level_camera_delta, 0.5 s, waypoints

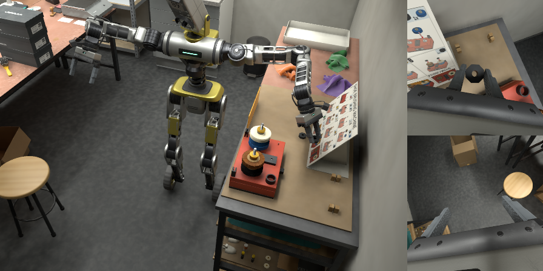R -513 880 1336, -30 82 -49, -86 0 52, 110. L 508 1001 1102, 36 82 -45, -78 0 -62, 38. Base. Camera 1232, 2 67 74, 100 -3 0

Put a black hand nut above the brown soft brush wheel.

R499500499500500500500 L500500499500499500490 B501500478
